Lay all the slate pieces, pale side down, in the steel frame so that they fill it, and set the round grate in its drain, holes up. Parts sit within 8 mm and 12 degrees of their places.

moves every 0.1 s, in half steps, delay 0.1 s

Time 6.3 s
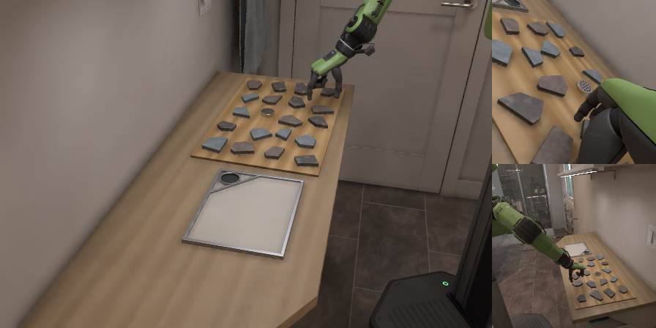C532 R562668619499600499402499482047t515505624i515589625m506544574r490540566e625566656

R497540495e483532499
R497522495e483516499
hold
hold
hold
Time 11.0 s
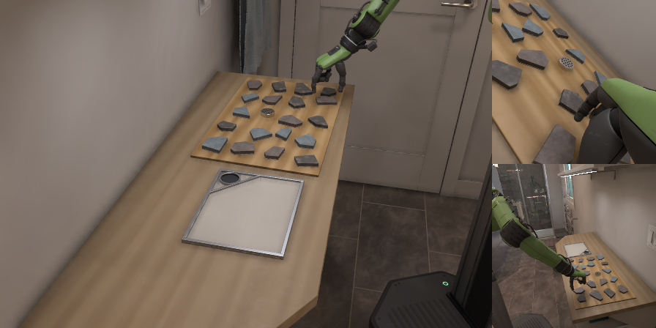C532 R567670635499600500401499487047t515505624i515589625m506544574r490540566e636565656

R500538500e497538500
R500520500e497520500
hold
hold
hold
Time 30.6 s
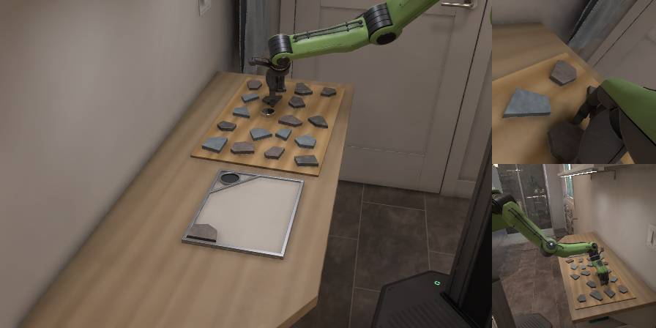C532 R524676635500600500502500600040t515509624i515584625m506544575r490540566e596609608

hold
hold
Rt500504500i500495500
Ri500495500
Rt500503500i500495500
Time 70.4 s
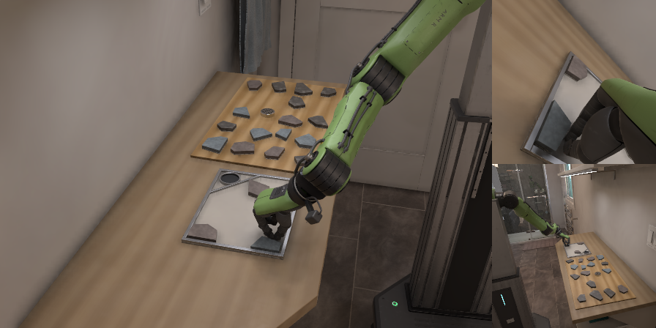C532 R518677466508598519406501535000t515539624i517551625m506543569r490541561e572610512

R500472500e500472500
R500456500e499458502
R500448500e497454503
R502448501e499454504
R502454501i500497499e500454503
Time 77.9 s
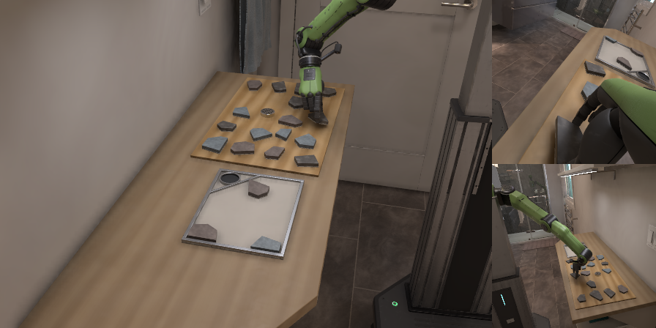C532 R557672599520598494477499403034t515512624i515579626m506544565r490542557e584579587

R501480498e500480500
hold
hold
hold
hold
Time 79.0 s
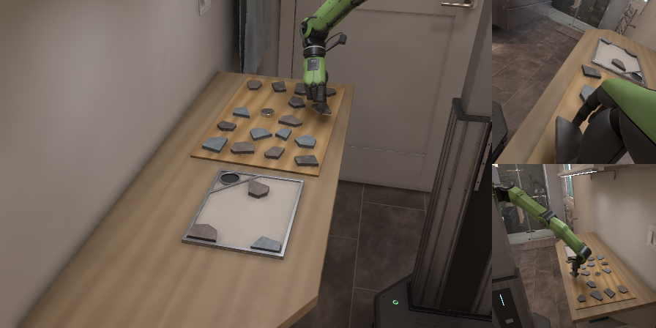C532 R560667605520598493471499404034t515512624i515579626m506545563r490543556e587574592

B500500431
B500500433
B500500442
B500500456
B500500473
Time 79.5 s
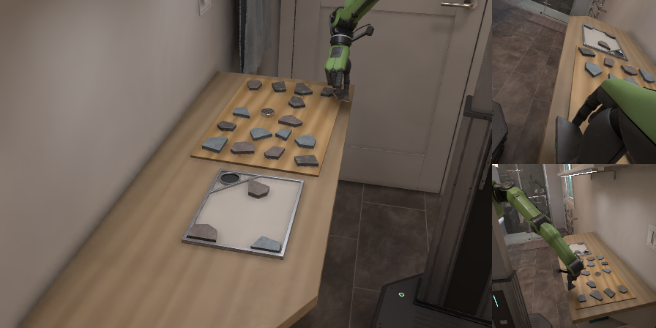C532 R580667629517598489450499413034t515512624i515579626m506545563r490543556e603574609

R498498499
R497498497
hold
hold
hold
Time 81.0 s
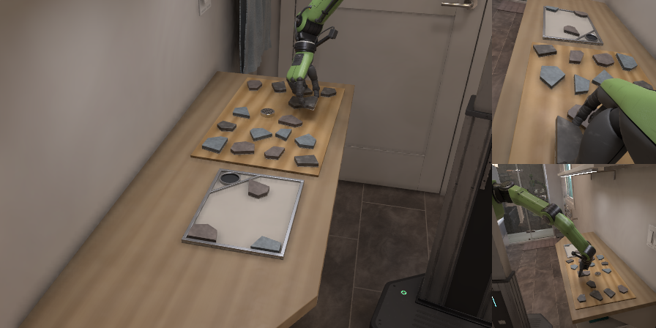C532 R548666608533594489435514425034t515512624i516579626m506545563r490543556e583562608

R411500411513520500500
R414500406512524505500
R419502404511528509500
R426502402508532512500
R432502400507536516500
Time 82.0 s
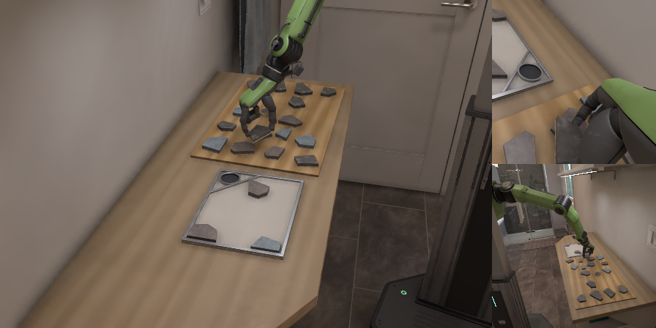C532 R511666560511599489404508474034t515512624i516579626m506545563r490543556e564557595

R499502433493554518500
R502500436493556515500
R506500437492558512500t502518498
R509498437494560508500
R513494438495562503500
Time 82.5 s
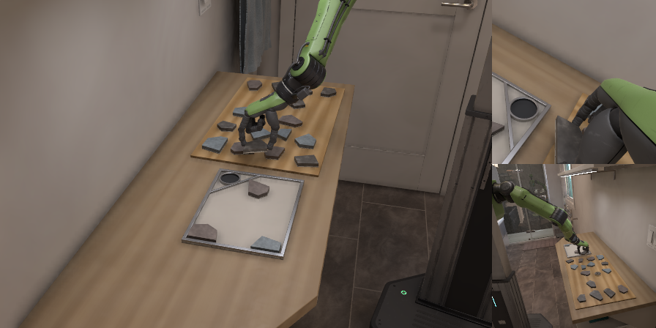C532 R510666543489598482403493522034t515512624i516579626m506545563r490543556e572574593

R515492439494562500500
R519488437495562496500
R521486439495560493500
R522484443497550492500
R522484453499540492500
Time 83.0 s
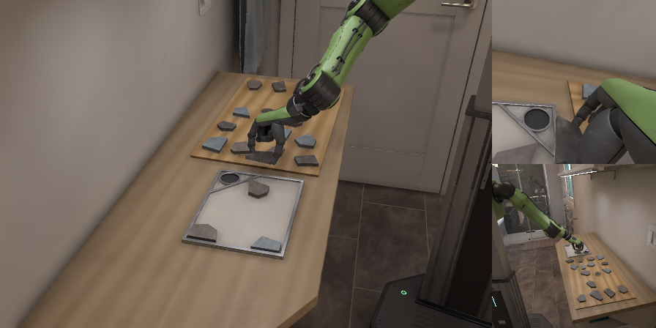C532 R514664526481597486429496570034t515512624i516579626m506545563r490543556e579595575

R515490473500522494500
R506496492500508497500
hold
hold
hold
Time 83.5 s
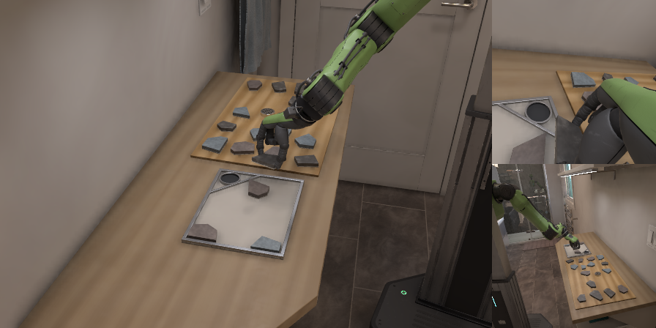C532 R517662520482598489443499582034t515512624i516579626m506545563r490543556e579600566

R500498497
hold
hold
R500500500
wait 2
R500510500e500510500
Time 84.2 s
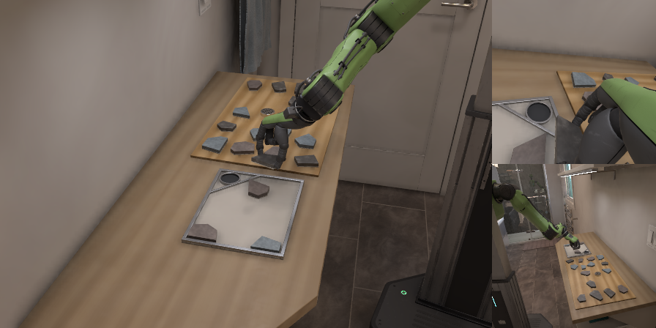C532 R517662520483598489443499582034t515512624i516579626m506545563r490543556e579600566

R500526500e500526500
R501542498e501540498
R501550498e501548498
R501550498e501548498
R500542500e499546502
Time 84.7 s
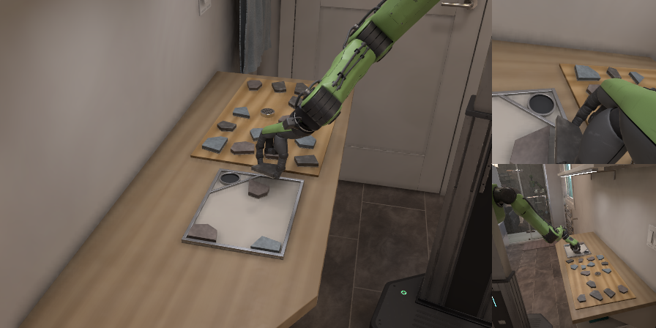C532 R517670520483598488443500582034t515512624i516579626m506545563r490543556e580607565

R500526500e499534502
Re499516502
hold
hold
hold
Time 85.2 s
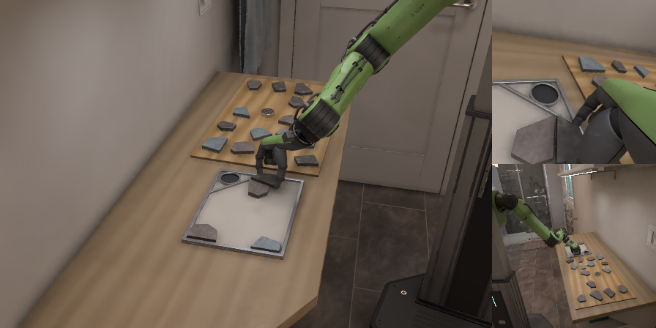C532 R517676520483598489443499582034t515512624i516579626m506545563r490543556e579614566

hold
R496500502
R492500503502500501500
hold
R497500500t500514499i501486498
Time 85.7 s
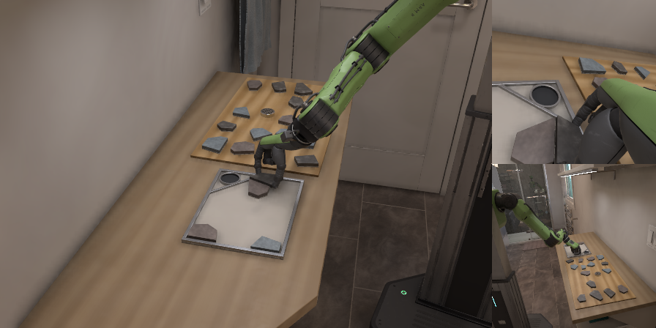C532 R516676520482598489443499582034t516512624i516579626m506545563r490543556e579614565

Rt500505500i500495500
Rt500499500i500501500
Rt500498500i500502500
Rt500497500i500503500
Rt500496500i500504500
R500500500i500505500m500499505r500498504
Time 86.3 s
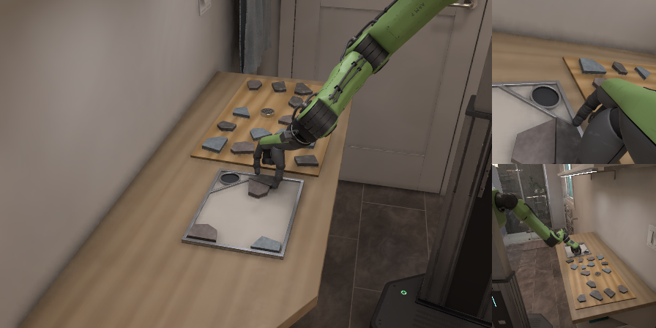C532 R516676520482598489443499582038t515510625i515581626m506545563r490543556e579614565

Rt500498500m500498507r500499505
R500498500m500498508r500499505
R500490500t500501500m500500506r500499506
R500480500502500501500m500501505
R501474498503500503500r500499504
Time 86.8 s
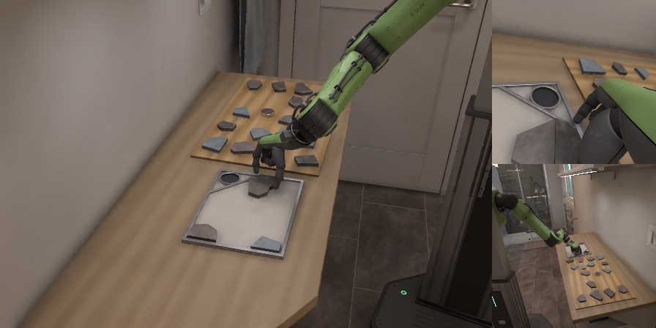C532 R516675520482598489443498582042t515507625i515586626m506542571r490541562e579614565

R501470498502500504500
R500470500502500504500
R500472500503500503500
R501482498
hold
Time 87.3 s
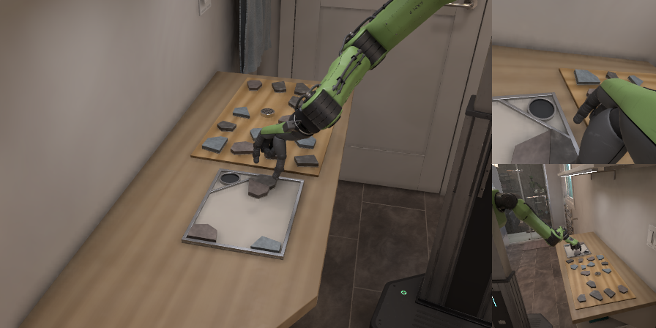C532 R516668520479597492443495582042t515508625i515586626m506544574r490540566e577612567

hold
hold
B500500495
B500500481
R500500503 B500500461
B500500446
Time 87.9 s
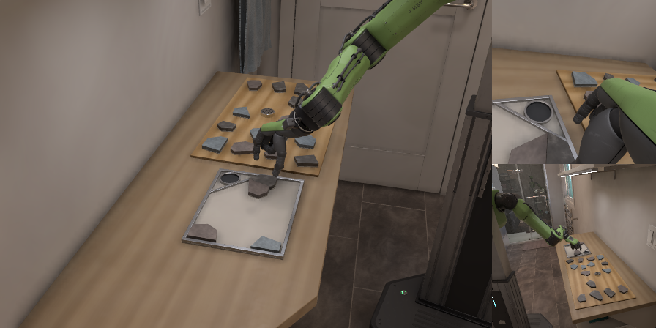C532 R515667523479597492445494583042t515508625i515586626m506544574r490540566e577611569

R500500506500500500500 B500500440
B500500444
B500500456
B500500476
R500498497
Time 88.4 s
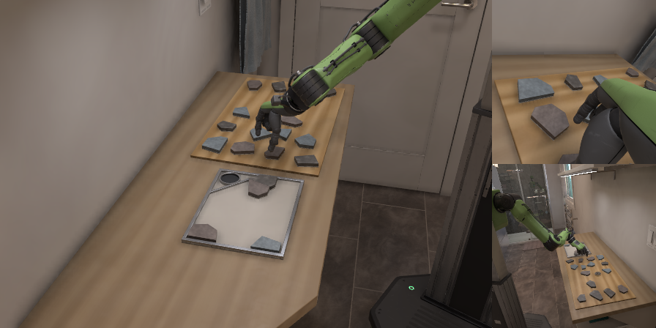C532 R516667553478597497461494592042t515508625i515586626m506544574r490540566e585611586

R498498496
hold
hold
hold
R488498524505486504500t500503500i500497500
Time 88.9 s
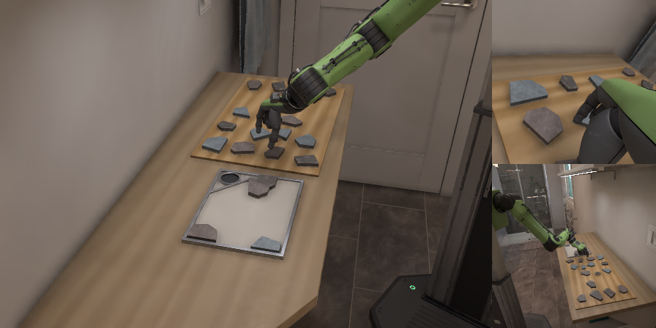C532 R516667555478597497462494592042t515508625i515586626m506544574r490540566e585611587

R473498550508470509500
R461498577514454512500t500502500i500498500
R453494592517444511500t500503500i500496500
R451492595518440510500t500510499i500490499m500500497r500500498
R452494593516442503500t500502500i500497500m499500500r500500501
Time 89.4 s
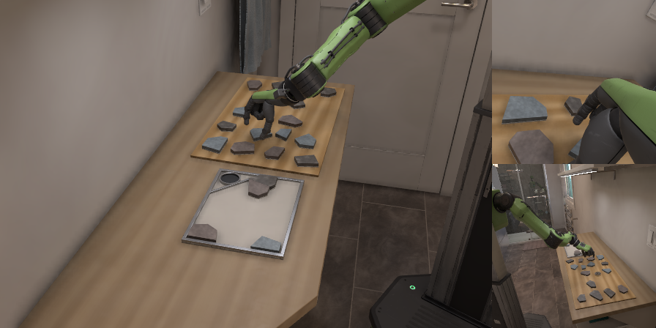C532 R508666569471596498438483577038t515510625i515583626m506544574r490540566e584599602

R459498588514444496500t500498500i500503500m500500501
R466502586513448490500m500500502
R477504586511452483500
R485506585510456479500
R495504585508458475500
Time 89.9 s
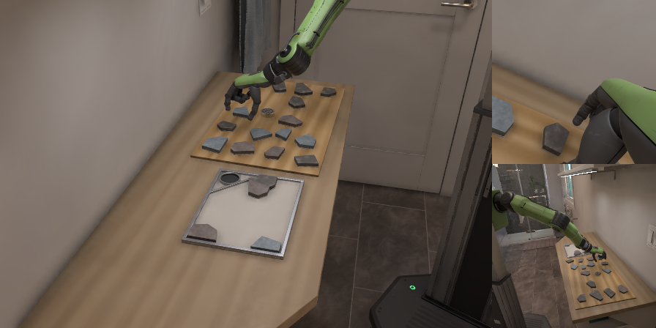C532 R498666592477597497409480536037t515511625i515582626m506544574r490540566e575572613

R502500584506460474500
R507494572507466477500
R510490556506476481500
R508492531502486488500
hold
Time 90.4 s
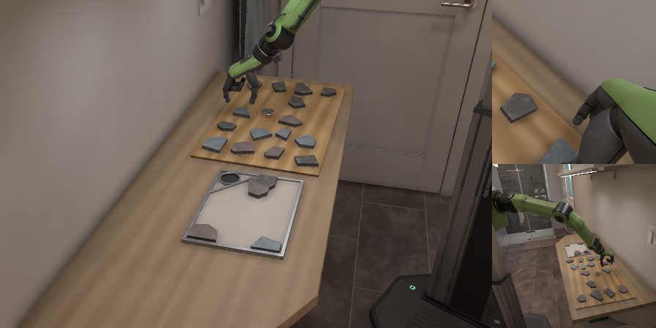C532 R499666612498600500400498504037t515511624i515582626m506544574r490540566e570562612

R500500500500500500500
hold
hold
R501510498e498510499
R501526498e498526499
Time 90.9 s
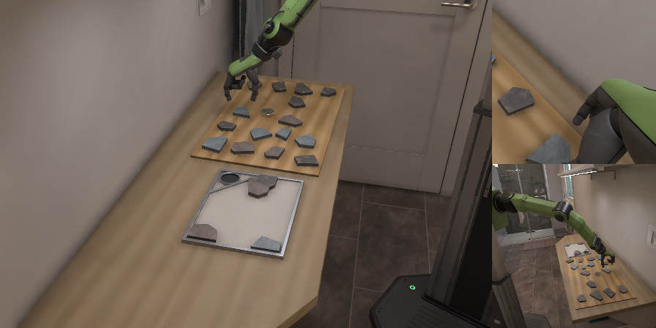C532 R499666613500600500400500502037t515511624i515582626m506544574r490540566e570562612

R500542500e502542501
R497546500e500546500
R497540500e498540499
R498524499e498524499
hold
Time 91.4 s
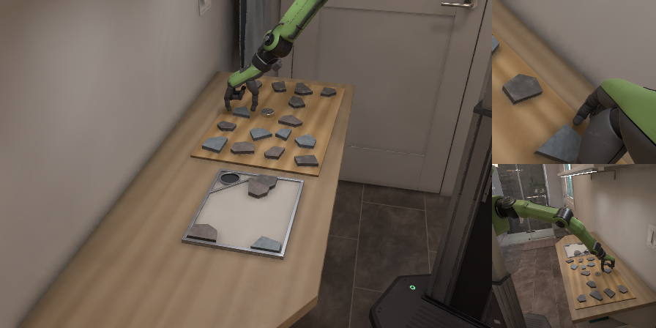C532 R499675613500600500400500502037t515511624i515582626m506544574r490540566e570571612

hold
hold
hold
hold
Rt500506500i500495500
hold
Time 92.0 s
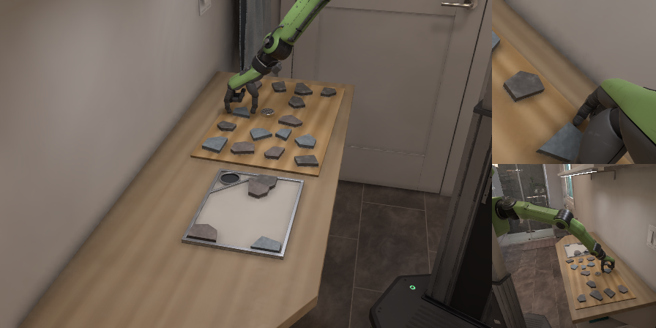C532 R499676613500600500400500502037t515511624i515582626m506544574r490540566e570572612

Rt500506500i500495500
Rt500504500i500495500
Rt500504500i500495500
Rt500504500i500495500
Rt500502500i500497500
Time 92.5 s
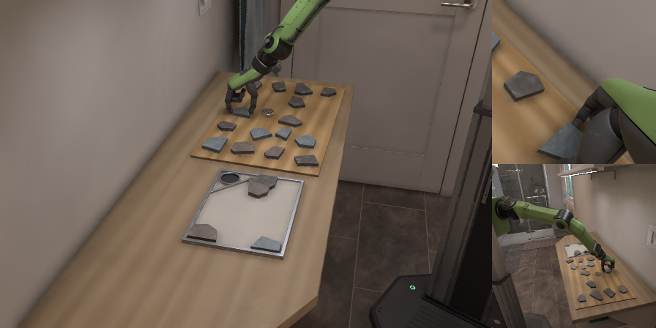C532 R499676613500600500400500502027t515517625i515575626m506544574r490540566e570572612

Rt501508498i501491498m500500498r500500498
Rt501515497i502485497m500500497r500500497
Rt501517496i502483496m500500497
Rt501518496i502483496m500500497r500500497
Rt501518497m500500497r500500497
Rm500500497
Rm500500497r500500497
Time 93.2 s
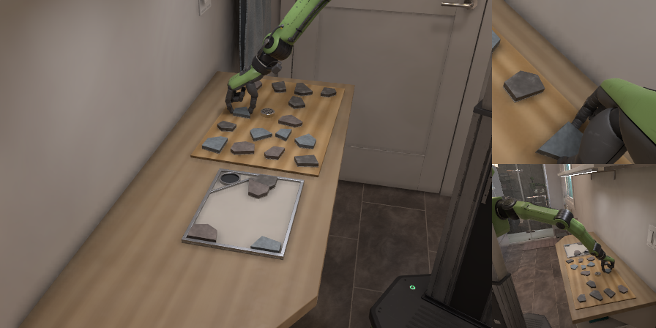C532 R499676613500600500400500502025t515519624i516573625m506544569r490540562e570572612

hold
R500494500m500500497r500501497
R500482500e500482500
R500466500m500500497r500501497e498466499
R503456500e498456499
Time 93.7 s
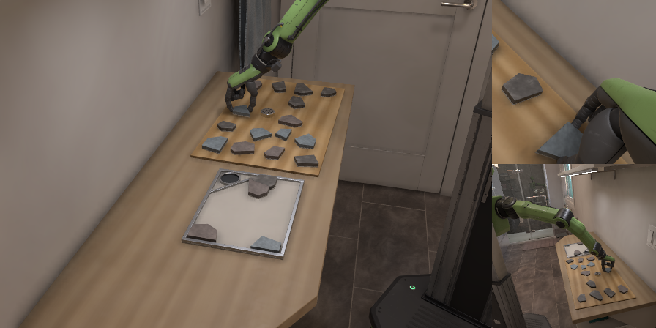C532 R499674613500600500400500502025t515519624i516573625m506544565r490541558e570571612

R503458500e502458501
R503472500m500501498r500502499e502472501
hold
hold
hold
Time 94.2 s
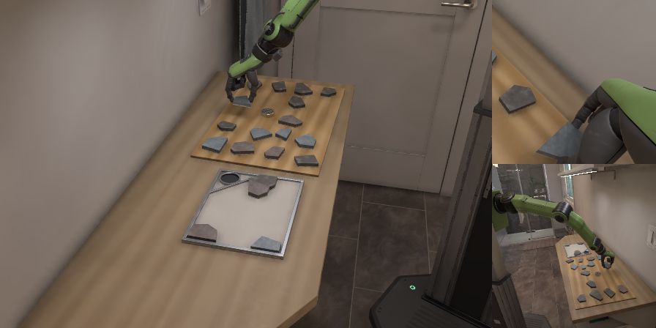C532 R499667613500600500400500502025t515519624i516573625m506545563r490543556e570563612

hold
hold
B500500503
B500500513
B500500529
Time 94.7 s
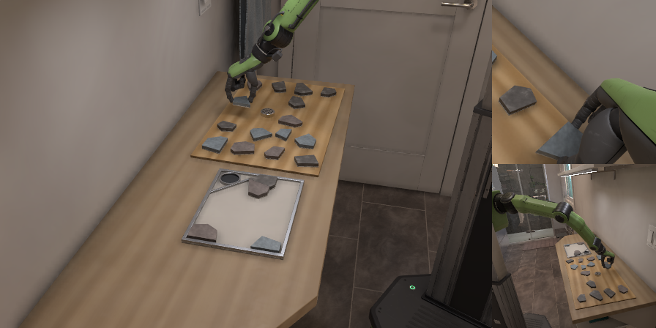C532 R499667613500600500400500502025t515519624i516573625m506545562r490543556e570563612

R498498496 B500500547
R498498493 B500500560
B500500569
R501498496 B500500572
B500500572
